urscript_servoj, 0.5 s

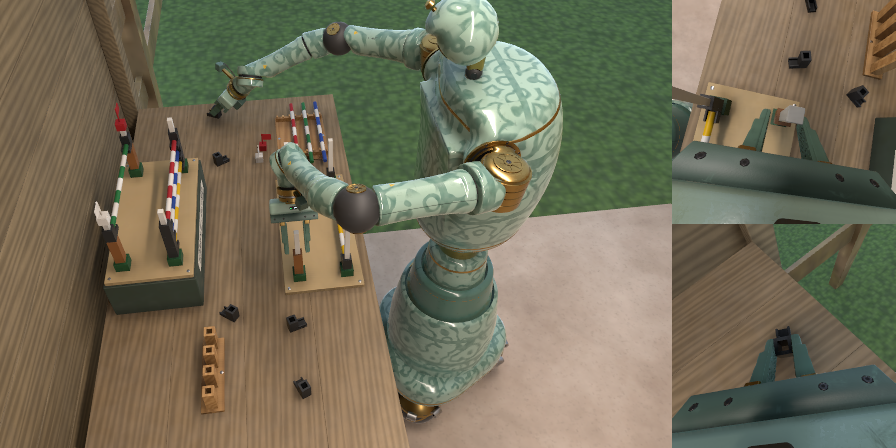R joints 88 44 -114 48 -122 37 47, 686 -529 46, 59 -32 -74, -48 -88 0, 22. L joints 102 15 -110 88 130 -125 25, 485 149 116, 0 50 -86, 100 -1 0, 38. Torso joints 346. Base. Camera 517 1054 1188, -9 -67 -74, -99 14 0
servoj([1.5365, 0.7703, -1.9842, 0.8311, -2.1240, 0.6437, 0.8264]) # right
rq_move(205) # right
servoj([1.7796, 0.2609, -1.9233, 1.5443, 2.2707, -2.1736, 0.4429]) # left
rq_move(167) # left
set_torso([0.346])
set_base([0.000, 0.000, 0.0000])

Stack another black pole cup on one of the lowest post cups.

servoj([1.7654, 1.0489, -2.0634, 1.3565, -2.1869, 0.6604, 0.6946]) # right
rq_move(228) # right
servoj([1.7607, 0.1668, -1.7670, 1.2744, 2.2431, -2.2633, 0.1948]) # left
set_torso([0.348])
set_base([0.000, 0.000, -0.0001])
